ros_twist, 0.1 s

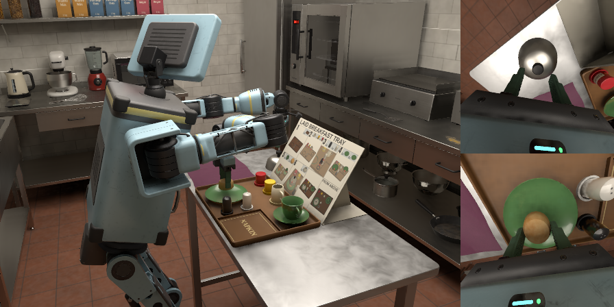R 319 56 72, -1 0 -100, 0 -100 0, 52. L 661 260 121, 0 0 -100, -71 -71 0, 50. Base. Camera -142 -1288 742, 32 88 -36, 94 -35 -3

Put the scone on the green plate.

right_twist: {linear: {x: -0.013, y: -0.030, z: -0.032}, angular: {x: 0.00, y: 0.00, z: 0.00}}
right_gripper: {position: 0.050}
left_twist: {linear: {x: 0.000, y: 0.000, z: 0.000}, angular: {x: 0.00, y: 0.00, z: 0.00}}
left_gripper: {position: 0.050}
cmd_vel: {linear: {x: 0.000, y: 0.000}, angular: {z: 0.00}}
